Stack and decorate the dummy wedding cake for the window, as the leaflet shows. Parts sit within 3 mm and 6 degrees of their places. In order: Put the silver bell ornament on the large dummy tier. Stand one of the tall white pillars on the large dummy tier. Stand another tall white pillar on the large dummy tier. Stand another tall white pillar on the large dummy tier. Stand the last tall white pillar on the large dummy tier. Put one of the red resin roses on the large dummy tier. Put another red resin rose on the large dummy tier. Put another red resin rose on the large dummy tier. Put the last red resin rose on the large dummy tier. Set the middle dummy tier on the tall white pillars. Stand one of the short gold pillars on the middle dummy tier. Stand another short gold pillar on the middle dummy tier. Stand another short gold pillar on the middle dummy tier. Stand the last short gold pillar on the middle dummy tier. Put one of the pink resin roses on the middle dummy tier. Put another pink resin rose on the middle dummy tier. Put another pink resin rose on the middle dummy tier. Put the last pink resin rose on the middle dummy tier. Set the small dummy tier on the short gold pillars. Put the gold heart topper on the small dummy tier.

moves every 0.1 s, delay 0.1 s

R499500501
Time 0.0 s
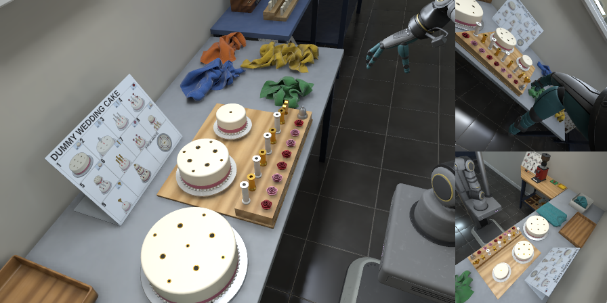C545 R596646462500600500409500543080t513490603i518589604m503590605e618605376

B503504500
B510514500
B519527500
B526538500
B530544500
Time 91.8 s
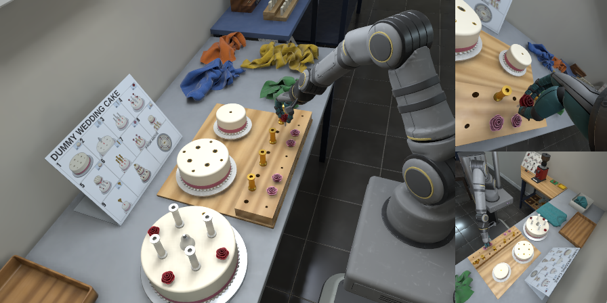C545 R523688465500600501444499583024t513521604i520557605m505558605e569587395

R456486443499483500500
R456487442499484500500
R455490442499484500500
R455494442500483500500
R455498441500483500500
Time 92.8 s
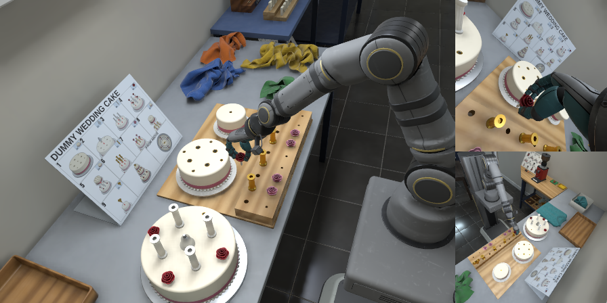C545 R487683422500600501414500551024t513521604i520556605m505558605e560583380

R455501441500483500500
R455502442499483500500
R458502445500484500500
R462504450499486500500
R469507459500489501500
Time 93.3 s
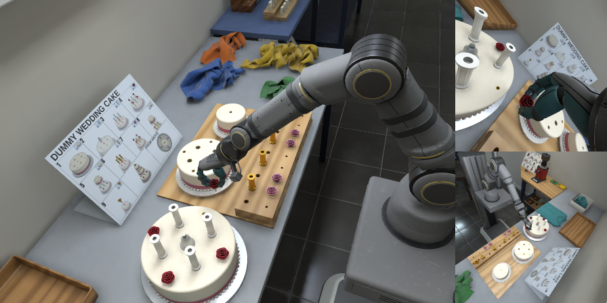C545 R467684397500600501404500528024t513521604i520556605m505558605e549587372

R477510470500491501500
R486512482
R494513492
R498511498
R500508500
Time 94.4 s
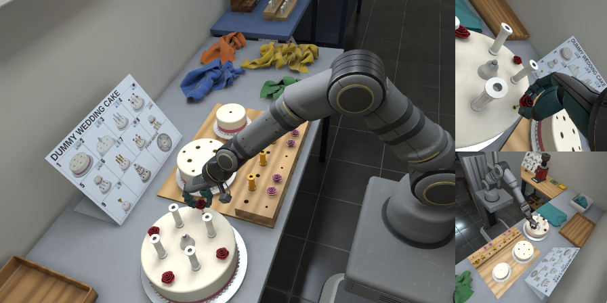C545 R461690389499600501402499521024t513521604i520556605m505558605e544591372

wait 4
R501500501
hold
hold
hold
R501502501
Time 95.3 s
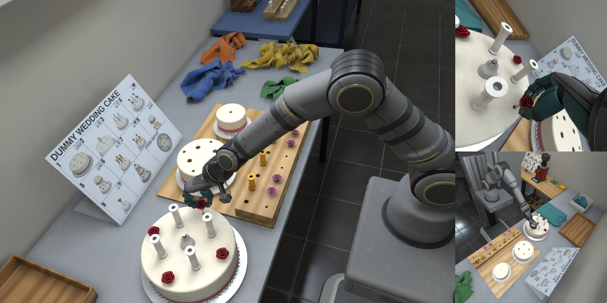C545 R461690390499600501402499521024t512520604i521556605m506558605e544591372

R501505501
R501507501500500501500
R500508500
R500512500t502514497i499495499m499493498
R500516500
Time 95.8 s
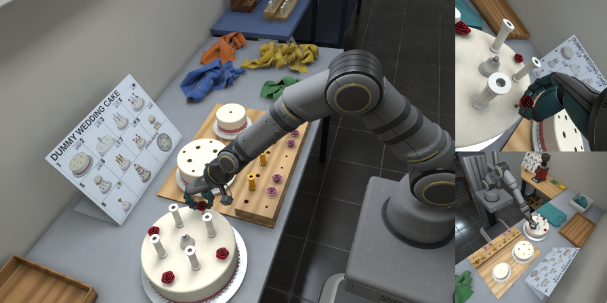C545 R461693390499600501402499521024t512520604i521556605m505558605e543592373

R500517501
R500516501
R500511501
hold
hold
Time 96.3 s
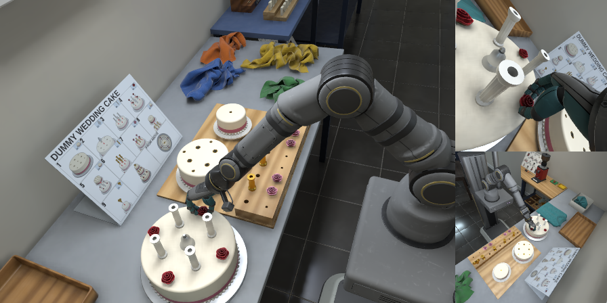C545 R461699390499600501402498521023t513521604i521556605m505558605e541595376

hold
Rt500510498i499495499m500495498
Rt500503500i500498500m500498500
R500500501t500499500i500501500m500501500
Rt500499500i500502500
R501499501t500499500i500502500m500502500
R501497500500499500500t500498500i500503500m500503500
R500486500t500494500i500506500m500506500
R501475502t500495500
R504469512
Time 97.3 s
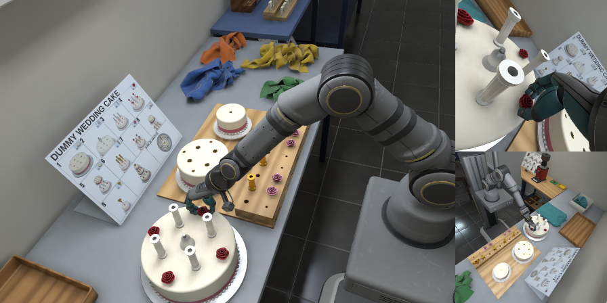C545 R461697390499600501402498520034t513515605i521562605m505563605e542593375

R509470524i499502500
R515478539
R519487550
R520495553
R519501551e515503532
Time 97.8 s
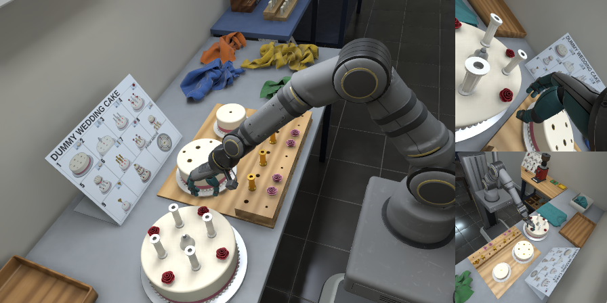C545 R466687402498600501402498520039t513513605i520565605m505565605e551590383

R515505540e510505526
R511508529e506506519
Re503505513
R503504508
hold
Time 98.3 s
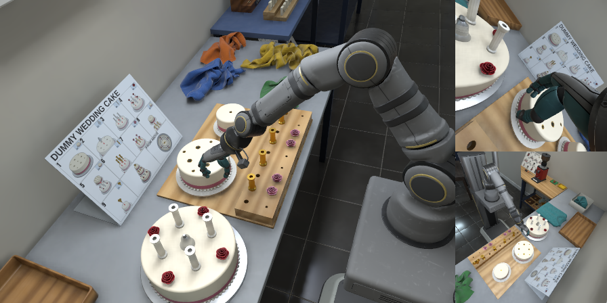C545 R472689414499600501402498520039t513513605i520565605m505565605e553591390

hold
hold
hold
Rt500497501i500504501m500496498
Rt500490501i498512501m499483489
Rt500483500i496519500m499476476
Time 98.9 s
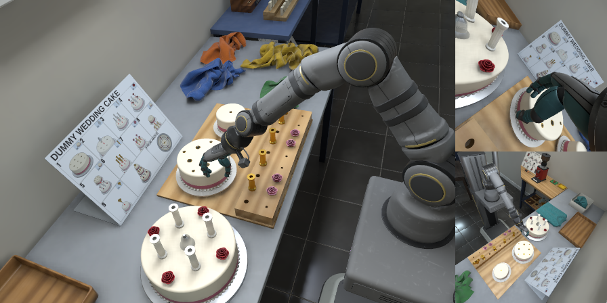C545 R472690415499600501402498520042t513510605i519570606m504559602e554592391

Rt500480498i494519498m500477465
Ri495512497m501488470
Ri498505498m500496485
Rt500497499i499502499m501499494
Ri499502499m500500497
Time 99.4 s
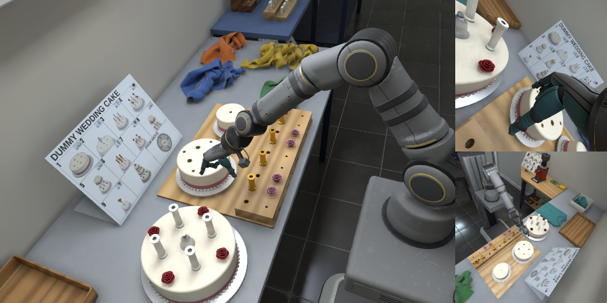C545 R472690415499600501402498520058t513490603i514586605m505536565e554592391

hold
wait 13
R501501512500495502500t500510501i500495500
R501500524499489505500t500515501i500489500
R502500536499484509500t500515501i500489500
R502498542498482511500t500512500i500493499
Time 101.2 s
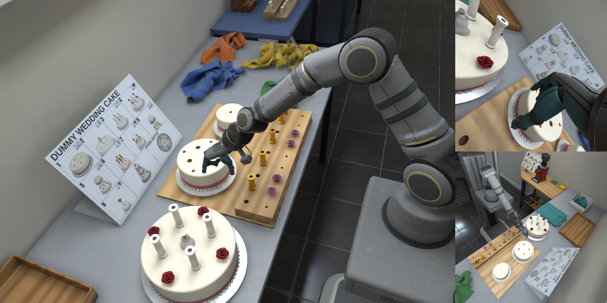C545 R472690420495600500401495511041t513503604i513575606m505537563e558595400

R502497545498481512500t500512500i500492499
R502496546498481513500t500506500i500490500
R502498547498481513500t500504500i500495500
R503499547498481512500t500502500i500495500
R503502546499481512500t500503500
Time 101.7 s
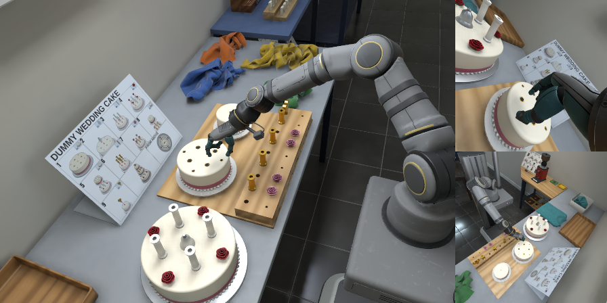C545 R473689438479598495404478485026t513513605i513566605m505537563e569612417

R503505544499481511500t500502500i500496500m500500499
R503510538499484510500t500501500i500499500
R502513529499487508500t500503500i500496500
R502515518499492505500t500501500i500501500
R501513509i500501500
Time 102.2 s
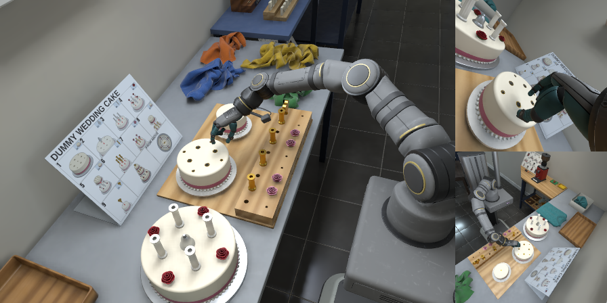C545 R474692451469594488412467466021t513515605i513562605m505536562e568628422

Rt500499500
R500504501
hold
hold
hold
R500502498
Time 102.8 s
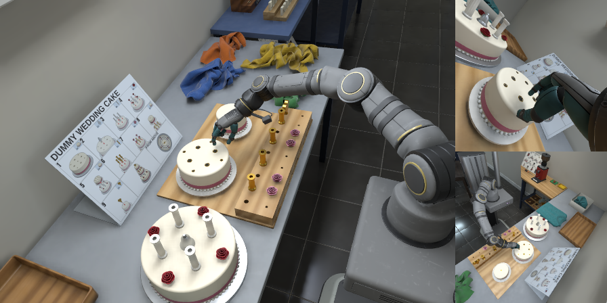C545 R474695453468594487413466464022t513515605i513564605m505536562e566633422

R500504497
R500509497
R500513498
R500516499
R500516500
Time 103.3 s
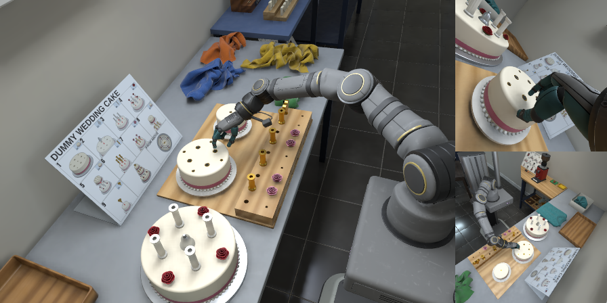C545 R474699452468594487413466464022t513515605i513564605m505536562e566635422

R500516500
R500515500
R500512500
R500509500
R500505500
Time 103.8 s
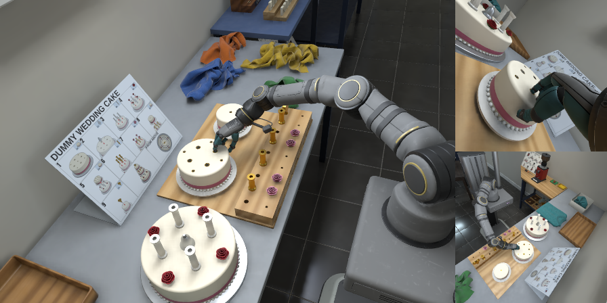C545 R474704452468594487413466464023t513515605i513564605m505536562e564639422

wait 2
Rt500503500i500497500
Rt500505500i500495500
Rt500505500i499500500
Rt500501500i500499500
Rt500506499i501492499
Rt501513497i502485497m501500497
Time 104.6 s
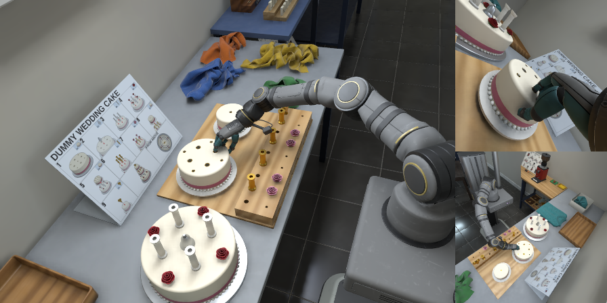C545 R474705452468594487413466464018t513518605i513562605m505536562e564640422

Rt501517495i502481495
hold
Rt501518495i502482495m500500497
hold
Rm500500497
hold
Rm500500497
R500491500
R500476500
R500459498
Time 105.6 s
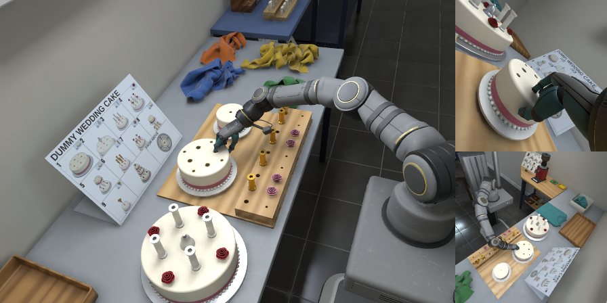C545 R474704452468594487413466464017t512519604i513561605m506537554e565638422

R500445493m500501499
R500440483e519456500
R499442471
R499447461
R498451454
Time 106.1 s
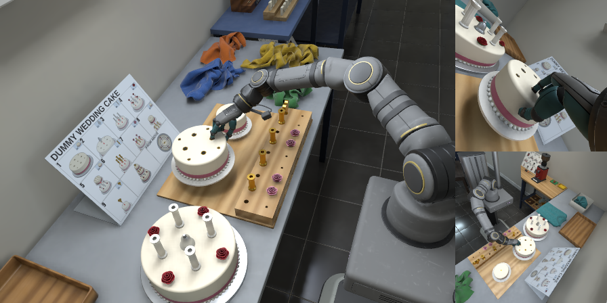C545 R474684446468594488413466464017t512519604i513561605m506538553e571621421

R499453451
R498454450
R499455450
R498456449
R498460447
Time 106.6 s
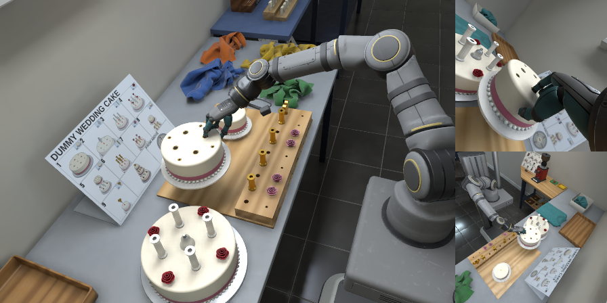C545 R472665427468594488413466464017t512519604i513561605m506538553e577603414

R498467443t503518496
R498477439500499500500
R498486436
R497493434
R497497434
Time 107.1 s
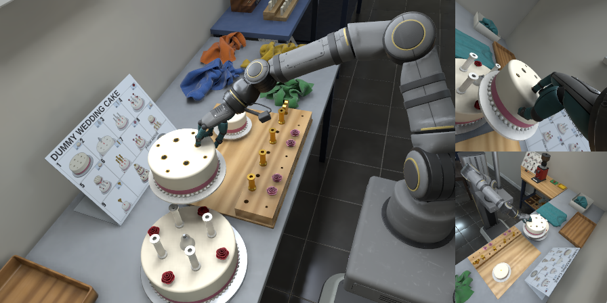C545 R470655406469594488413466464017t513519604i513561605m506538553e579594407

R497500435
R498503437
R498507445
R499513458
R499515473
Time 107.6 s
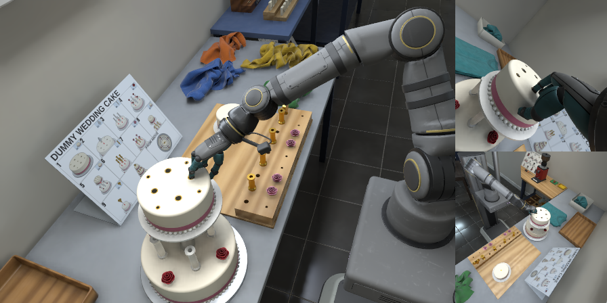C545 R468655380469594488413467464017t513519604i513561605m506538553e576588400

R500515486500500501500
R500512494
R500508499
hold
hold
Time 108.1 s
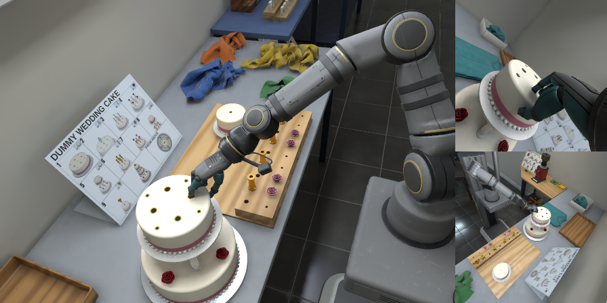C545 R468661373469594488413466464017t513519604i513561605m506538553e574591402

hold
hold
R500501501498499501500
R499503502497498501500
R499505502497498501500
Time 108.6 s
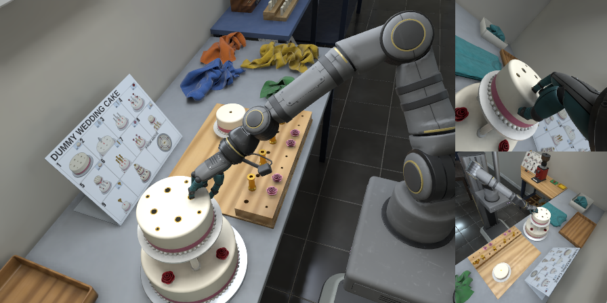C545 R468661373468594488413466463017t513519604i513561605m506538553e573591403

R499505501
R500506500
R500507500
R500507501
R500506501
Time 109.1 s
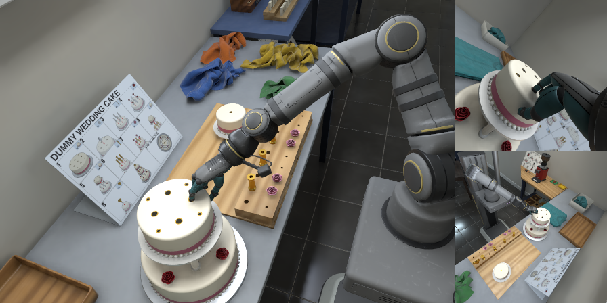C545 R468664374468594485414465463017t513519604i513561605m506538553e573594406

hold
hold
hold
R500501500499500500500t501513497i501487497
Rt500505499i500495499
R500500501t500499500i500501500
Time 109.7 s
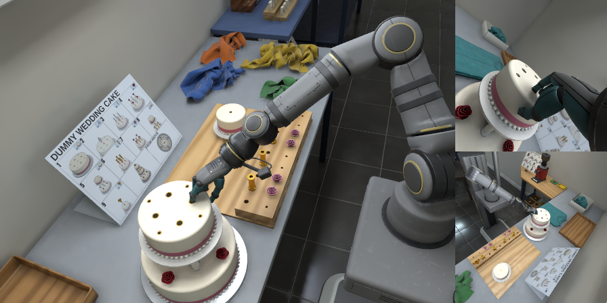C545 R468666374468594485414465463018t513519604i513561605m506538553e572596407

Rt500499500
R500500501t500498500i500501500
Rt500497500i500502500
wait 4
R500499500
hold
R501496500
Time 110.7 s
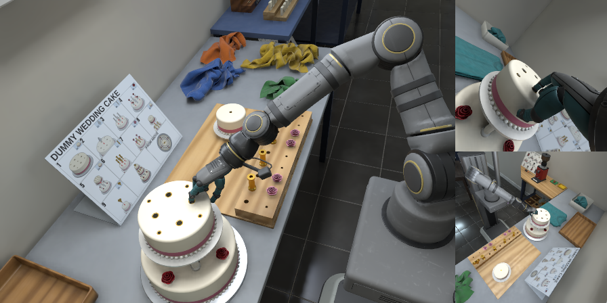C545 R468666374468593484414465463023t513515604i513565605m506538553e572596407

R501485500
R501472501
R500467500
R500469500t500498500m500500502
R500479500t500499500i500499500m500500505
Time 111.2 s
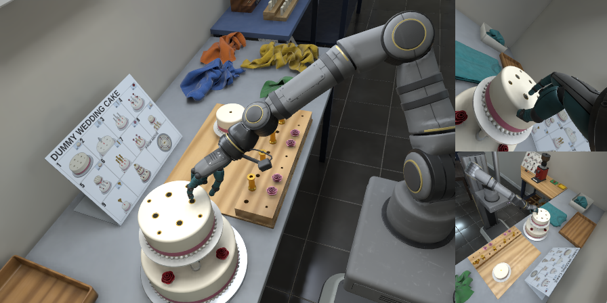C545 R468658374468594484414465463023t513515604i513565605m506538553e574592404

Rm500499506
Rm500499506
Rm500500504
Rm500500503
hold
Rt500499500i500502500
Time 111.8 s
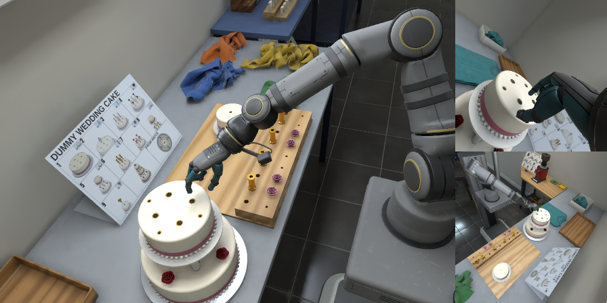C545 R468654374468593484414465463024t513514604i513564605m506537562e576589401

Rt499494501i501508501m499501510
Rt499485501i504514501m498511529
Rt500479499i504520499m499537540
Rt500482498i505517498m501549532
Ri504511498m502537514
Rm501521501
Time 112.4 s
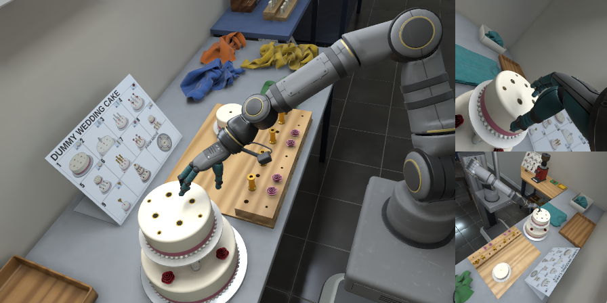C545 R468654374468593484414465463080t512491604i519588604m505580606e576589401

Rm500510499
hold
hold
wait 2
R505497511500506497500t500507501i500493501m500496500
R511495522500512495500t500513501i500488501m500490500
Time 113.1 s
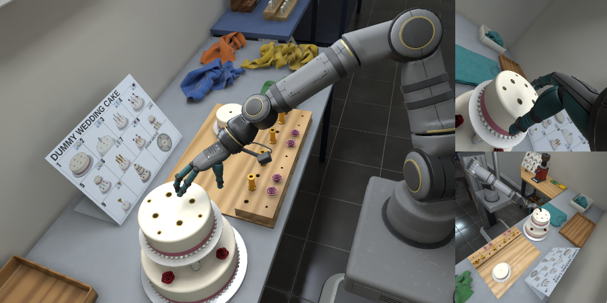C545 R468654374468594484414465463080t512490603i520589604m505590605e576589401

R517499532500519493500t500514501i500486501m500488500
R520507537501522492500t500512500i500488500m500488500
R521519539501523491500t500511500i500488500m500488500
R521529540500524490500t500510500i500489500m500488500
R522537541500524490500t500505500i500495500m500490500
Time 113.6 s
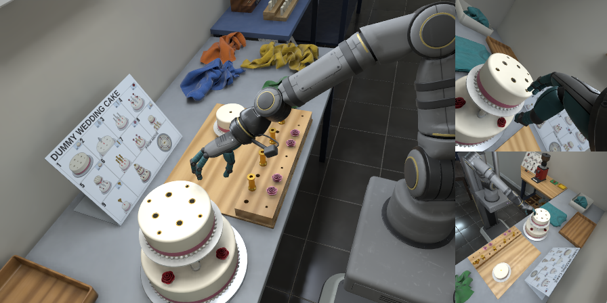C545 R476658388476597493404475490045t512511605i520567605m505570605e581582391

R522542541500524490500t500504500i500497500m500495500
R522544541501524491500t500501500m501500500
R521545541501524491500t501506499i500495499m500498499
R522546540501524490500t500500499i500499500m500499500
R522546541501524490500t500505500i500497500m500496500
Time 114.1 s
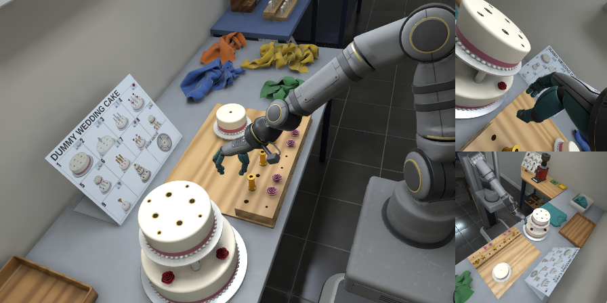C545 R486676404487599498403488523034t513516604i520562605m505564605e576581389

R522548541501524490500t500499500i500502500m500499500e474509505
R521549539501523491500e474515513
R517554532501519492500t500498500m500501500
R512556522501513494500
R507551513
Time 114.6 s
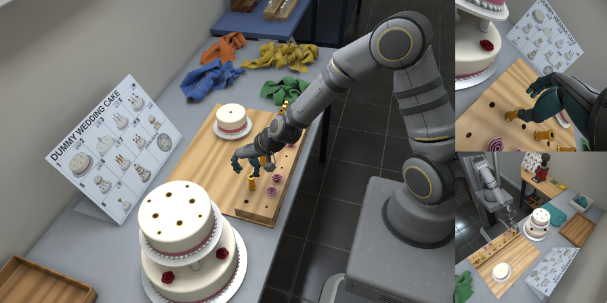C545 R494696418499600500413499549035t513516604i520564605m505563605e566588396

R504542506500503499500t500502500i500498500m500498500
R501529502t500505500i500496500m500496500
R500519500i500496500m500496500
Rt500501500i501500500m500500501
Rt500505499i500498500m500498500
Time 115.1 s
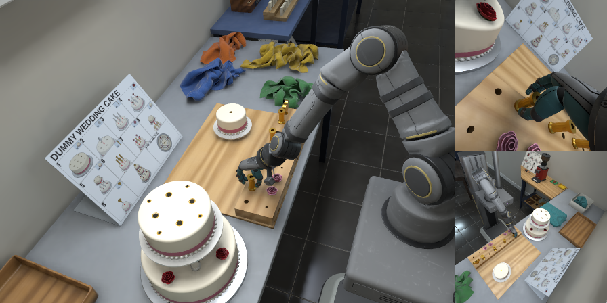C545 R495708419499600500414499552028t513520604i520560605m505560605e564597405

Rt500499500i500501500m500499500
Rt500504499i500498500m500497499
Rt500499500m500499500
Rt500502500i500499500m500499500
Rt500499501i500499500m500499500
Rt500502501i500496500m500495500
Rt500503500
Rt500505500i500496500m500496500
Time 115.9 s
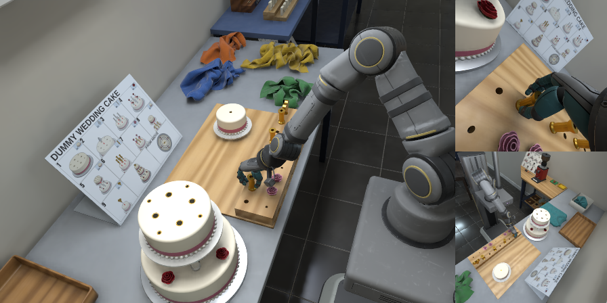C545 R495709419499600500414499551023t513522604i520558605m505557605e564597405

Rt500504500i500496500m500495500
Rt500504500i500496500
Rt500499500i500496500m500495500
Ri500496500m500501500
Ri500496500
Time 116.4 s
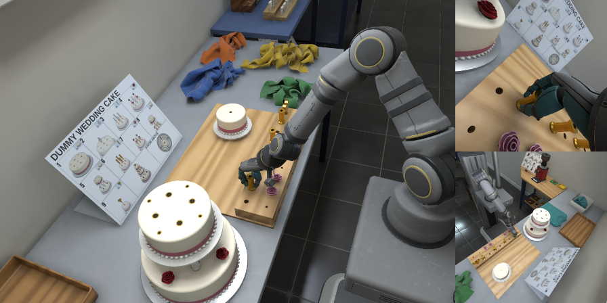C545 R495709419499600500414499551014t513524605i520551605m505551606e564597405

Ri500495500
Ri500495500
Rt500505499i499499499m500497499
Rt501509498i499499499m500496499
hold
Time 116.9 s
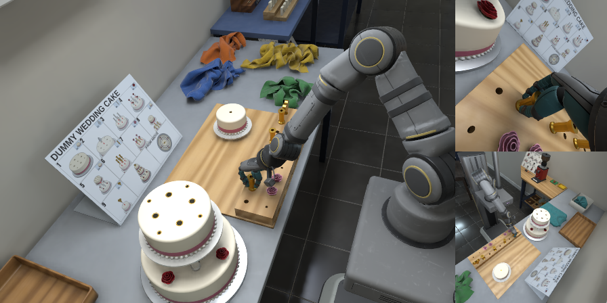C545 R495709419499600500414499551013t513524605i520548605m505551605e564597405

R500492501t501508498i499497499m500497499
R500477501t501508498i499495498m500496498
R498459498t501509498m500495498
R494445493500498499500
R490443487500497499500
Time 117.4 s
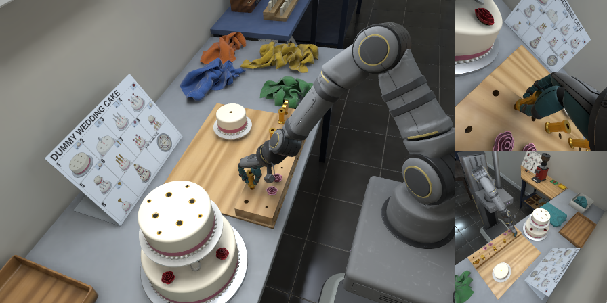C545 R495703419500600500414499551011t513526604i520548605m506550605e564593401

R487452485500496500500
R485462484500496501500
R485469485500496501500
R484471484500496501500
R480463478500494501500
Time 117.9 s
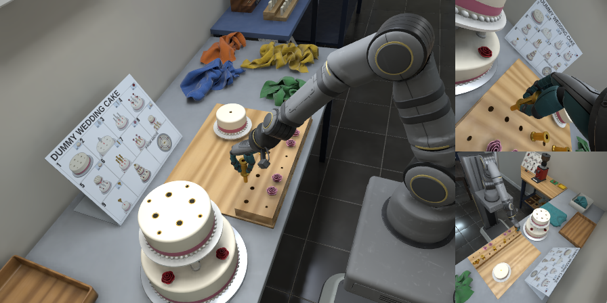C545 R490685414500600501412500547011t513526604i520548605m506550605e562581379

R475454473500493500500
R472447468500492500500
R470444466500491499500
R470443465500491499500
R469442465500491500500
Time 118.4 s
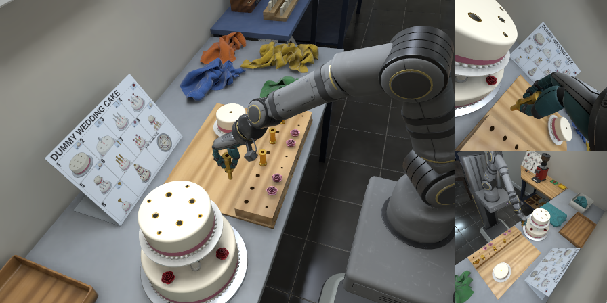C545 R479666402500600500407499537011t513526604i520548605m506550605e562578360

R469443464500491500500
R468444464500490500500
R465451460500489500500
R461461456500488500500
R456475451500487500500
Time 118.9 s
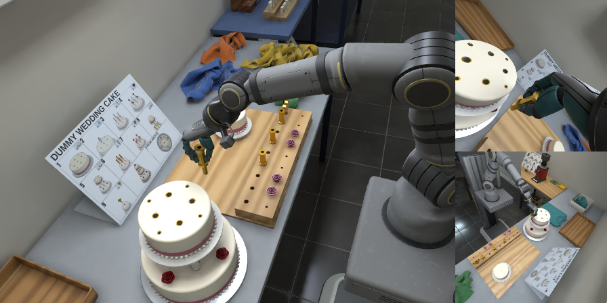C545 R465644388500600500403500524011t513526604i520548605m506550605e561579356

R454488448500486500500
R454498449500486500500t501511497
R458504452500487500500
R465509461500489501500m499495498
R474512471499492501500t501513496i499494498m499494497
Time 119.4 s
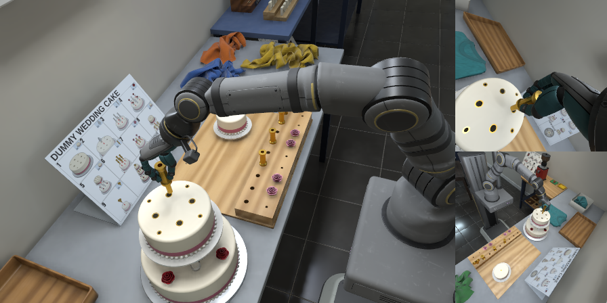C545 R449640370500600501400500507011t513526604i520548605m506550605e551585352

R484514483499495501500
R492514492t501509498i499496499m500496499
R497510498
hold
hold
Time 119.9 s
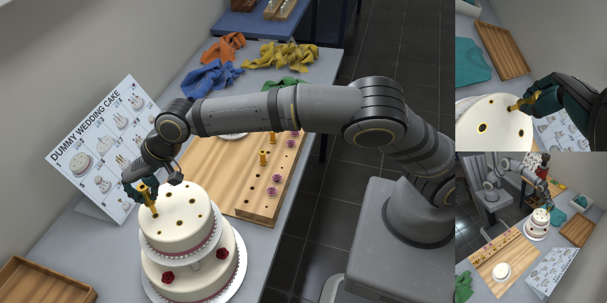C545 R441645362500600501400500500011t513526605i520549605m505551605e544590351

hold
hold
R501502501501500501500
R501505501501500502500
R501509501501500502500
R501512501
